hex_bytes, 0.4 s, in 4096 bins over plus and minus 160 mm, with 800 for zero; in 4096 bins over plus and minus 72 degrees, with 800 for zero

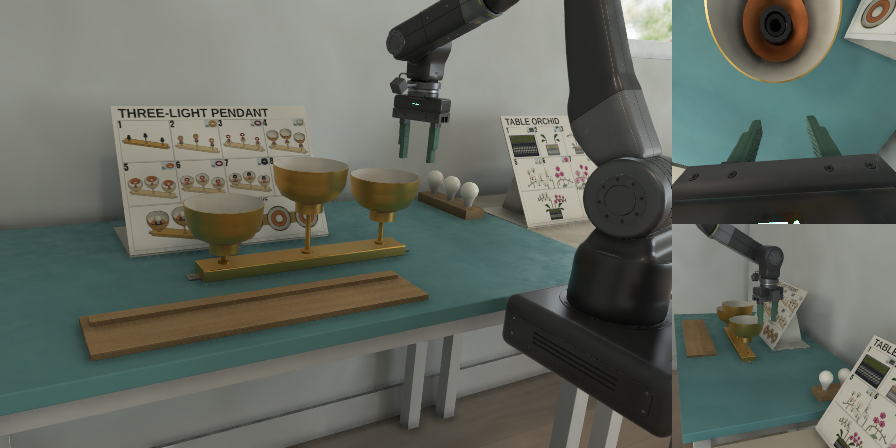R 184 225 1281, 0 100 -1, -79 0 61, 55. Base. Camera 416, 2 29 96, 100 -6 0

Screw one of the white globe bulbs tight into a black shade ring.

3DA7D48FF7FA8004D27FA800800800
